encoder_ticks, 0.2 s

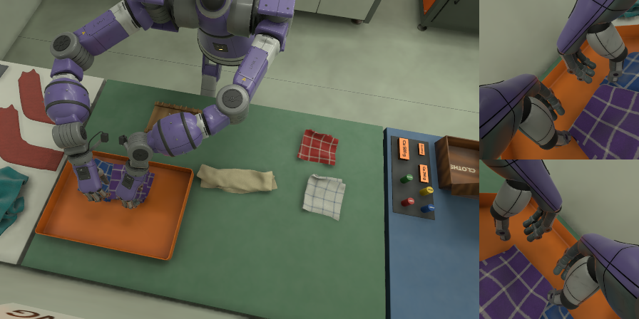R joints 98 54 -74 81 75 -51 7, 631 -277 82, -1 0 -100, 94 35 0, 26, tips 15 26 124, 21 67 125, 4 67 125, -12 67 122. L joints 109 -9 -90 50 55 -57 48, 632 -172 83, 0 0 -100, -93 36 0, 27, tips 15 -26 125, 21 -68 125, 4 -67 125, -12 -68 122. Torso joints 399. Base. Camera 803 199 971, -37 -5 -93, -18 98 2
3166,2660,1204,2969,2897,1471,2124,26,15,26,124,21,67,125,4,67,125,-12,67,122,3284,1941,1023,2617,2670,1398,2589,27,15,-26,125,21,-68,125,4,-67,125,-12,-68,122,399,0,0,2048

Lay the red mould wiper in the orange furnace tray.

3167,2661,1204,2973,2895,1471,2127,27,15,26,124,21,67,125,4,67,125,-12,68,122,3285,1946,1023,2625,2668,1397,2593,27,15,-26,125,20,-68,125,4,-67,125,-12,-68,122,399,-1,1,2048
